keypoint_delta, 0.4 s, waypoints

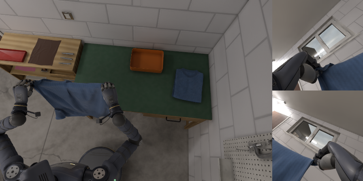R -183 877 371, -32 47 82, -18 -88 44, 0, tips 14 43 123, 22 50 125, 3 48 126, -12 47 122, -27 49 110. L -600 877 394, 4 47 88, -3 88 -47, 0, tips 16 -36 123, 21 -47 125, 4 -43 124, -13 -47 121, -28 -49 109. Base. Camera 2361, 0 93 36, 100 0 0

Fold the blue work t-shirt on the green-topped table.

R502502506500500498500500498t507540474i495473485m503487492r500500500l500501500 L501502507502505497502497501t504464480i497523487m502508494r500500500l500500500 B500500499
